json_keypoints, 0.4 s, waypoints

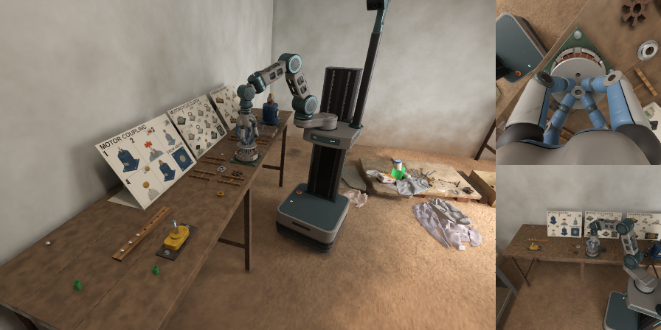R 558 -264 106, 0 0 -100, 26 -97 0, 20, tips 0 -20 156, 20 0 154, 0 19 155, -19 0 156. Base. Camera 1525 419 617, -72 -50 -49, -57 82 -1
{"arm": {"points": [558.3, -264.6, 226.3, 553.1, -245.4, 106.3, 563.2, -283.6, 106.3], "thumb": [0.0, -20.0, 155.8], "index": [19.7, 0.0, 153.9], "middle": [0.0, 18.5, 155.4], "ring": [-18.8, 0.0, 155.6]}, "base": [0.0, 0.0, 0.000]}

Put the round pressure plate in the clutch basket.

{"arm": {"points": [558.0, -264.3, 216.3, 554.6, -252.2, 96.3, 561.0, -276.3, 96.3], "thumb": [0.0, -10.9, 151.5], "index": [4.8, -1.0, 145.9], "middle": [-3.0, 4.5, 148.4], "ring": [-4.7, -1.0, 148.4]}}
